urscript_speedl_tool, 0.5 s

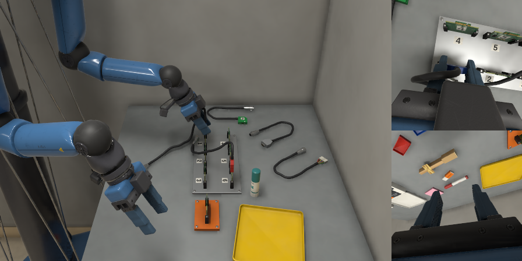R -107 667 612, 50 85 -18, 35 0 94, 54. L 16 794 1139, 50 87 -1, -2 1 -100, 35. Base. Camera 873, -1 58 82, 100 2 0

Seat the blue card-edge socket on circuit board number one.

speedl(in_tool([0.000, 0.000, 0.000, 0.00, 0.00, 0.00]), a=5) # right
rq_move(109) # right
speedl(in_tool([0.003, 0.000, -0.005, 0.00, 0.01, 0.00]), a=5) # left
rq_move(121) # left
set_base([0.000, 0.000, 0.000])
